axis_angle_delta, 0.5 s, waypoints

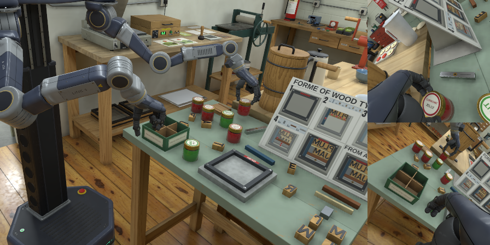R 543 -49 141, 0 0 -100, 22 98 0, 58, tips 15 10 125, 24 83 126, 6 84 126, -10 40 66, -21 39 60. L 659 506 104, 0 0 -100, -98 -21 0, 46, tips 15 -16 124, 23 -78 125, 5 -78 125, -10 -41 57, -21 -41 52. Base. Camera 1062 -735 615, -44 77 -46, 84 53 10

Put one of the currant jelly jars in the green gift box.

right position: 0.0 0.0 0.0; gripper: 5.8; thumb: 0.0 0.0 0.0; index: 0.0 0.0 0.0; middle: 0.0 0.0 0.0; ring: 0.0 0.0 -0.1; little: 0.0 0.0 0.0
left position: -4.3 -7.6 6.2; rotation: 0.01 0.00 -1.00 16.5; gripper: 3.2; thumb: 0.5 -4.6 -1.8; index: -0.2 2.4 -0.6; middle: 0.0 2.3 -0.8; ring: 0.0 -0.1 -0.1; little: 0.0 -0.1 -0.1
base: 0.0 0.0 0.0
